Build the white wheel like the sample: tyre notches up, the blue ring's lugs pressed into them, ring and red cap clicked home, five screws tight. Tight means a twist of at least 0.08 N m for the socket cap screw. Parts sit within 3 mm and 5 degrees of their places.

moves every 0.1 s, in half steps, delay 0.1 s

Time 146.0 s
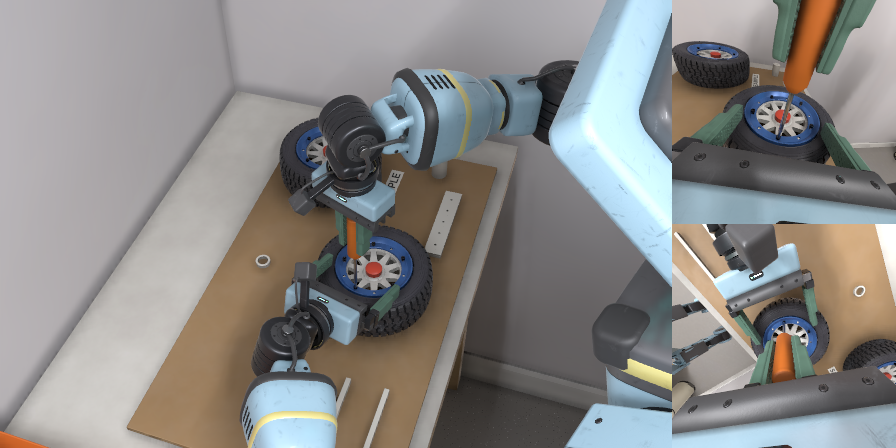C547 R496725447500600499423500564022e569679469 L498743450552527581584501446110e489720331

R498498501502490499500
R499492503500474500500
R499490503501438502500
R501494502501402502500
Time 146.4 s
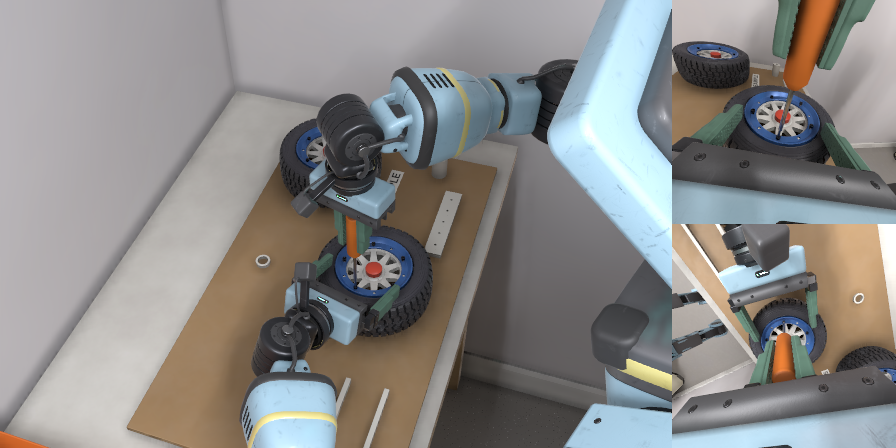C547 R495724447500600500406500533022e569677469 L498743450552527581584501446110e489720331

R500500500500388500500
R500502500500386500500
R500502500500384500500
R500500500501386502500
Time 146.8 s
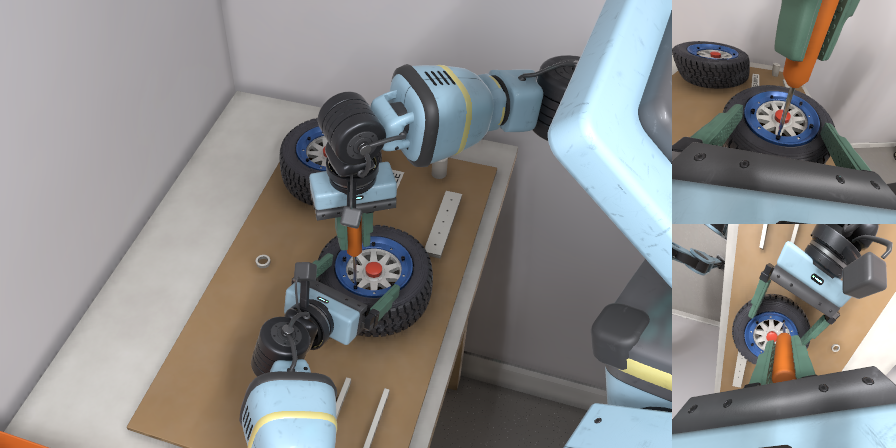C547 R496724447500600500409500459022e569677469 L498743450552527581584501446110e489720331

R498500501501384502500
R498500501502384499500
R498500501500386500500
R500502500500386500500
